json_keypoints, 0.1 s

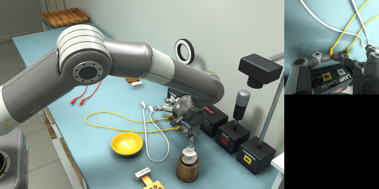R 713 78 18, -2 43 -90, -33 85 41, 3, tips 0 -15 158, 30 109 169, 0 11 160, -30 113 167. Base. Camera 317 -576 689, 28 77 -57, 94 -34 0
{"arm": {"points": [715.0, 26.5, 126.6, 716.5, 68.7, 13.7, 709.0, 88.1, 23.2], "thumb": [0.0, -15.3, 157.9], "index": [30.3, 108.7, 169.1], "middle": [0.0, 10.8, 160.1], "ring": [-30.3, 112.5, 167.2]}, "base": [0.0, 0.0, 0.000]}

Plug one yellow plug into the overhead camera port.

{"arm": {"points": [713.1, 30.6, 129.8, 718.8, 61.9, 13.2, 709.2, 86.6, 22.8], "thumb": [0.0, -17.5, 157.8], "index": [30.3, 112.7, 166.6], "middle": [0.0, 13.8, 160.1], "ring": [-30.3, 111.9, 168.1]}, "base": [-0.2, 0.0, 0.000]}
